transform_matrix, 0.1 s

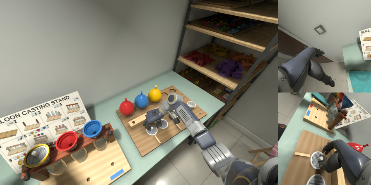R 491 -142 863, 0 0 -100, -6 100 0, 34, tips 14 22 124, 24 72 126, 6 71 125, -10 40 66, -21 39 60. L 161 684 1245, 0 -1 -100, -60 -80 0, 96, tips 15 12 123, 21 -106 124, 4 -106 125, -13 -107 122, -28 -104 102. Base. Camera 114 -9 1547, 71 -10 -70, -13 -99 0
right matrix: -0.998 -0.064 -0.002 0.491 -0.064 0.998 0.000 -0.142 0.002 0.000 -1.000 0.863; gripper: 0.034; thumb: 0.014 0.022 0.124; index: 0.024 0.072 0.126; middle: 0.006 0.071 0.125; ring: -0.010 0.040 0.066; little: -0.021 0.039 0.060
left matrix: 0.799 -0.601 -0.001 0.161 -0.601 -0.799 -0.005 0.684 0.003 0.005 -1.000 1.245; gripper: 0.096; thumb: 0.015 0.012 0.123; index: 0.021 -0.106 0.124; middle: 0.004 -0.106 0.125; ring: -0.013 -0.107 0.122; little: -0.028 -0.104 0.102
base: 0.000 0.000 0.000

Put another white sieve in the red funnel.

right matrix: -0.998 -0.063 -0.001 0.491 -0.063 0.998 0.000 -0.143 0.001 0.000 -1.000 0.848; thumb: 0.015 0.022 0.124; ring: -0.010 0.040 0.065
left matrix: 0.799 -0.601 -0.001 0.162 -0.601 -0.799 -0.005 0.683 0.002 0.005 -1.000 1.245
